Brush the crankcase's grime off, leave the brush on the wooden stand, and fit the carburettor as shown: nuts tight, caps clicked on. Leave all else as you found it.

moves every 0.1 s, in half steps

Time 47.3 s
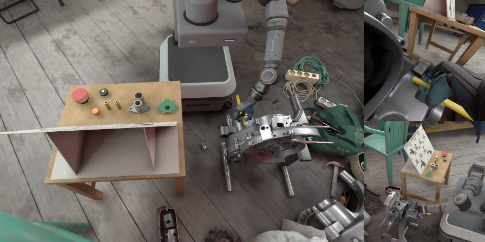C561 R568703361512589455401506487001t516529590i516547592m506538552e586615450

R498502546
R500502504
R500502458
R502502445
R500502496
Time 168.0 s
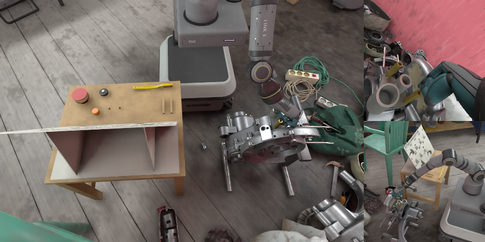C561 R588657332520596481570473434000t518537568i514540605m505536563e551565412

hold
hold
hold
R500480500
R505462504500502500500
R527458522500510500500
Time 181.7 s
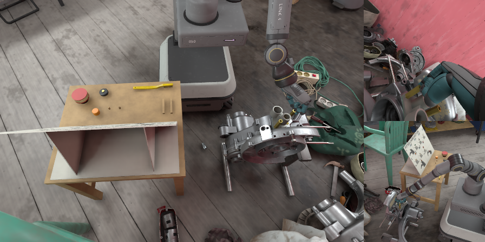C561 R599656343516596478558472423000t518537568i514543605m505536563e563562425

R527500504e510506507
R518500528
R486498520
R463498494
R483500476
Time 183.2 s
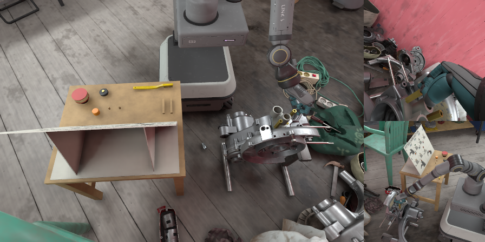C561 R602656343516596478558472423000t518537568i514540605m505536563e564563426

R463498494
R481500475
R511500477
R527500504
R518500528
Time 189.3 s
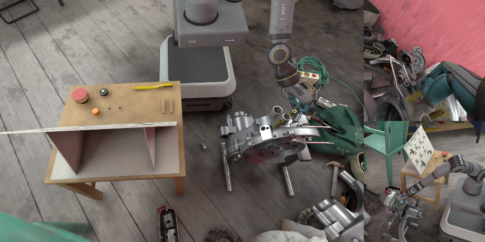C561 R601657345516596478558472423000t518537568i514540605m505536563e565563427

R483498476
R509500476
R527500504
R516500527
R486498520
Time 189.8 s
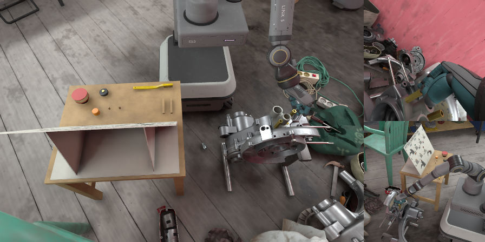C561 R602657344516596478558472423000t518537568i514540605m505536563e564563426

R463498494e492496494
R483500476e494506484
R509500476e502512487
R527500504e510506507
R518498526e512496521
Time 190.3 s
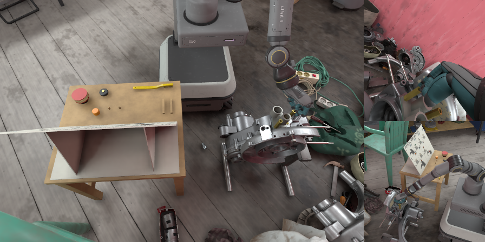C561 R600657342516596478558472423000t518537568i514540605m505536563e564564425

R485498517e501492512
R463498494e488494492
R483500476e491504482
R510500478e500512487
R526500506e510506507
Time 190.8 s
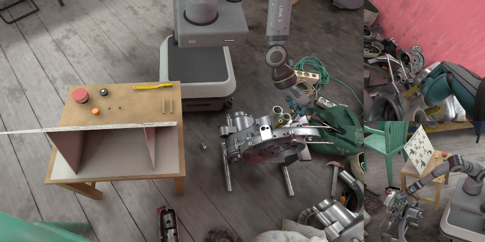C561 R599657342516596478558472423000t518537568i514541605m505536563e564564425

R518498528e512496521
R485498517e501490512
R464498492e489494490
R483500476e491504482
R510500474e499512484
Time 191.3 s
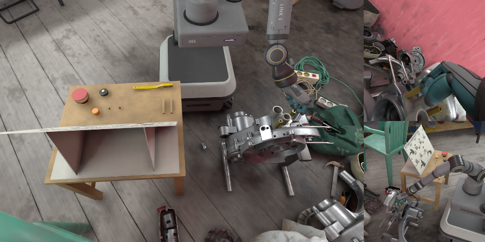C561 R599657343516596478558472423000t518537568i514543605m505536563e564563426

R527500484e504512491
R522498491e504508495
Re503504499
hold
hold
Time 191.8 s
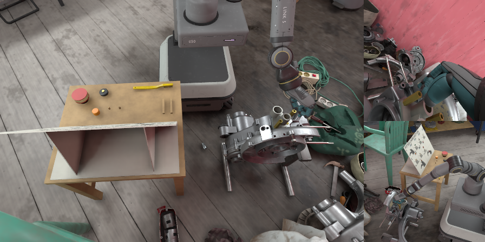C561 R602657341516596478558472423000t518537568i514540605m505536563e565565425

hold
R497478501500496500500
R496460503502488501500
R493460506505468504500
R490472511506446507500e444480464
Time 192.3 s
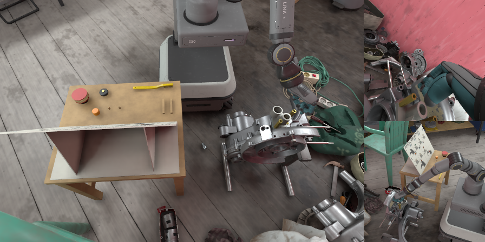C561 R602653342517596479562473426000t518537568i514540605m505536563e561561424

R485486513506432510500e453496460
R483494516508428511500
R483498516510434511500
R485500513509446509500
R488500507506464505500
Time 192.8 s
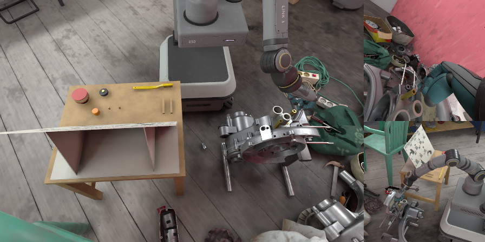C561 R600651345517598492590481461000t518537568i514540605m505536563e554562417

R491500505
R496500503502492501500
hold
hold
hold
Ri500501500
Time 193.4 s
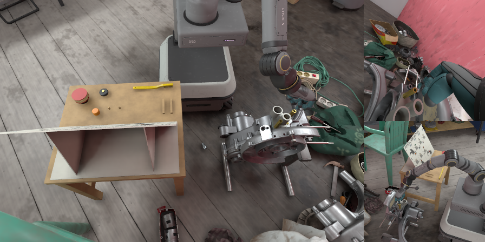C561 R599651345516598494592482466000t518537568i514540605m505536563e554563416

Rt500500507i499508502
Rt498493524i498524504
Rt496472536i498539502
Rt496457529i500540497
Rt497460514
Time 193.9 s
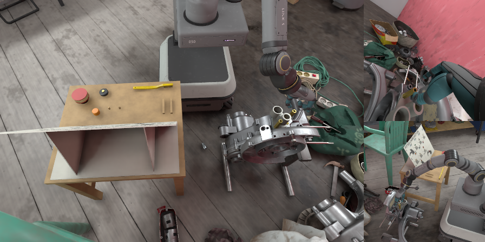C561 R599651345517598494592482466026t514516603i513574608m505536563e554563416

Rt498474500i500515496
Rt499488498
hold
hold
Rt500507501i500496500
Rt500513501i500490500
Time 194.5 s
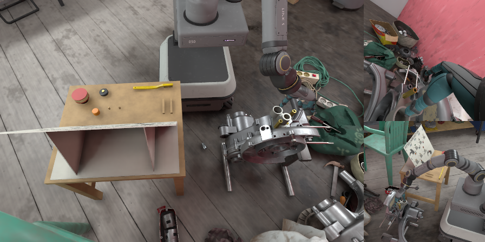C561 R599651345517598494592482466057t512491603i513585605m505536563e554563416

Rt500516501i500488500
Rt500513500
Rt500512500i500492499
Rt500514500i500489500
Rt500513500i500487500
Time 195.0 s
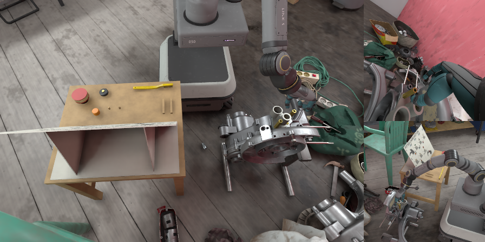C561 R599651345517598494592482466028t512512605i513569605m505536563e554563416

Ri500488500
Rt500508500i500490500
Rt501509498i501489498m500500499
Rt500499500i500499500
Rt500501500i500499500
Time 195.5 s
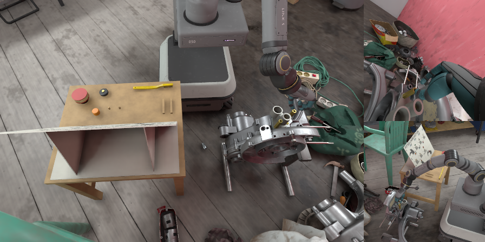C561 R599651345517598494592482466007t513525604i513553604m505536562e554563416

Rt501514496i502486496m500500499
Rt500501500i500500501m500500501
Rt501510497i501491497m500500499
Rt499494502i498508502m500500501
hold
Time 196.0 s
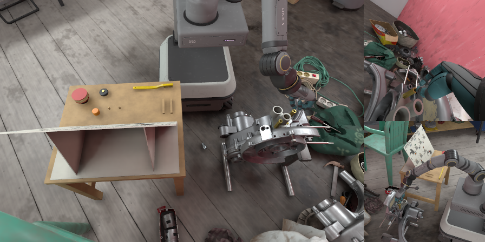C561 R599651345517598494592482466000t513531603i514547603m505536562e554563416

Ri499507502
hold
hold
R498510499t500499500
R498524499
R497534501
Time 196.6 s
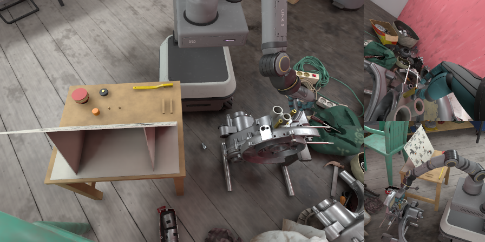C561 R599653345516598494592482466007t512525604i513553605m505536563e554564415

R497534501
R499524502
hold
R500504500
hold
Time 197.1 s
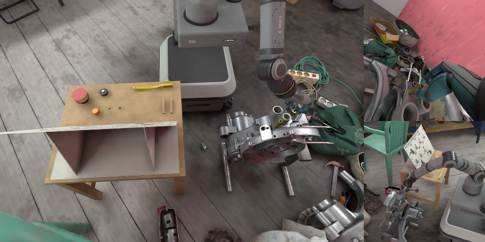C561 R599657345516598494592482466007t512525604i513553605m505536563e555566414

hold
hold
Rt500505500i500495500
hold
Ri500495500
Rt500499500i501494500
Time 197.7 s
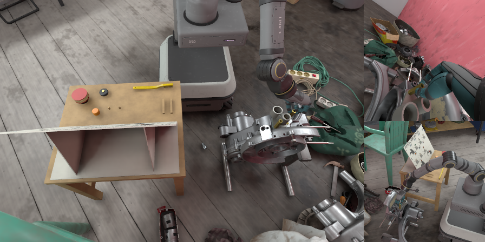C561 R599657345516598494592482466003t512527605i513550606m505536563e555566414

Rt501506498i501493498
Rt502518493i503483492m500500498
Rt504529487i506474485m500500497
Rt504529486i506473484
Rm500500497
Rm500500497
hold
Rm500500497
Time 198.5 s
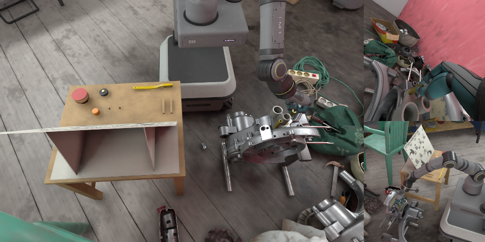C561 R599658345516598494592483466000t513530604i513548605m506537557e555566414

hold
hold
R500498500500524500500m500500498
R501498503500548500500
R501498503500568500500
R501498503500578500500m500501498
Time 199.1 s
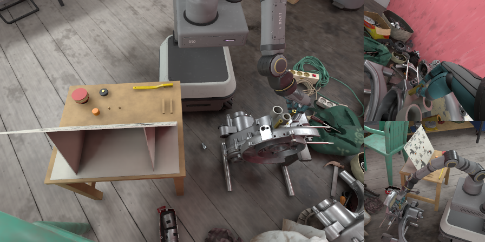C561 R599658345515598491584482449000t511529604i514547605m506537554e555563417

R501498503500582500500e536478555
R500498504500578500500
R498498504502558501500
Rt511529486i505475486
R497496501500516500500
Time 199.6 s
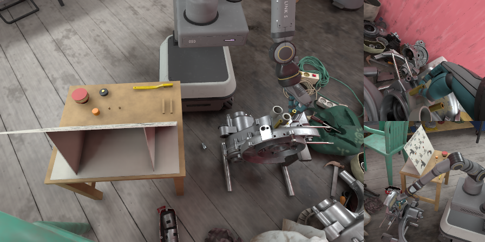C561 R600658346510599486554483418000t505531603i514546604m506538553e561561425

Rt514528486
hold
hold
hold
R500498500500510500500t515528486
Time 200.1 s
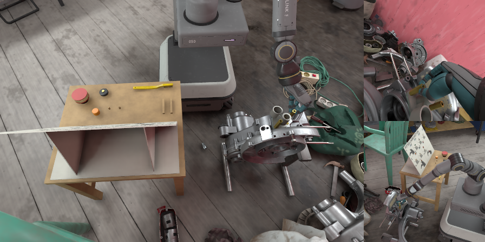C561 R599658346509598485552483417000t506531603i514547605m506538553e562561426

R500498500500520500500
R502496501500528500500
R502496501500530500500t516528486
R502496501500522500500
hold
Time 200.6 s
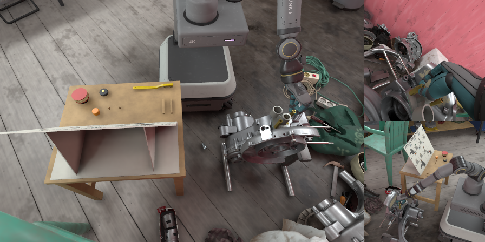C561 R599658345507599484539483410000t508530603i514547605m506538553e567563431

hold
hold
Rt516529485i505475486
hold
R502498501500502500500
